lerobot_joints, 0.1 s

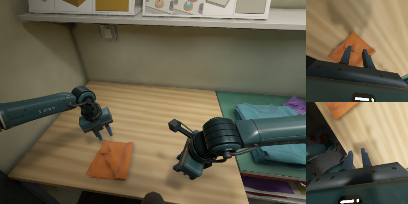R joints 82 45 -102 133 -119 66 29, 348 -80 951, 22 27 -94, 90 -43 8, 25. L joints 74 42 -92 85 -96 70 66, 509 201 881, 2 -14 -99, 38 -91 14, 33. Torso joints 456. Base. Head 0 40. Camera 114 0 1393, 77 0 -64, 0 -100 0
{"right_j1.pos": 82.5, "right_j2.pos": 44.6, "right_j3.pos": -101.6, "right_j4.pos": 132.6, "right_j5.pos": -119.4, "right_j6.pos": 65.7, "right_j7.pos": 28.7, "right_grip.pos": 22, "left_j1.pos": 73.6, "left_j2.pos": 41.8, "left_j3.pos": -91.7, "left_j4.pos": 84.8, "left_j5.pos": -95.8, "left_j6.pos": 70.0, "left_j7.pos": 65.6, "left_grip.pos": 30, "t1.pos": 455.8, "forward.pos": 0.0, "left.pos": 0.0, "turn_left.pos": 0.0, "pan.pos": 0.0, "tilt.pos": 40.0}

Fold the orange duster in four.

{"right_j1.pos": 85.8, "right_j2.pos": 51.8, "right_j3.pos": -103.3, "right_j4.pos": 135.7, "right_j5.pos": -116.0, "right_j6.pos": 66.7, "right_j7.pos": 25.6, "right_grip.pos": 26, "left_j1.pos": 73.6, "left_j2.pos": 42.0, "left_j3.pos": -92.0, "left_j4.pos": 86.7, "left_j5.pos": -97.2, "left_j6.pos": 70.0, "left_j7.pos": 71.2, "left_grip.pos": 33, "t1.pos": 456.4, "forward.pos": 0.0, "left.pos": -0.1, "turn_left.pos": 0.0, "pan.pos": 0.0, "tilt.pos": 39.9}
